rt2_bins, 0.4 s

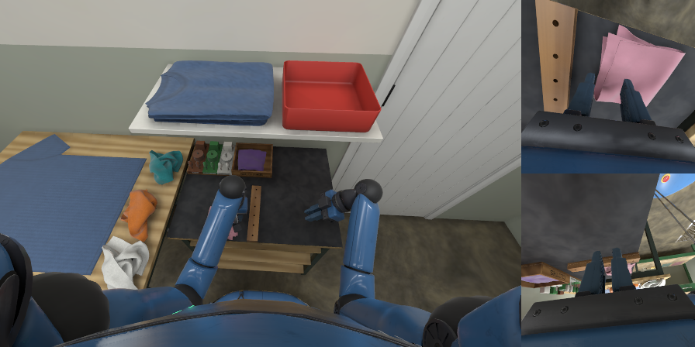R 430 -157 89, 0 60 -80, -100 0 0, 15. L 425 123 54, 3 10 -99, -8 99 10, 40. Head 3 54. Camera 103 4 794, 58 3 -81, 5 -100 0

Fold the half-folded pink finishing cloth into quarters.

0 128 128 128 128 128 128 213 128 128 123 128 130 127 148 128 128
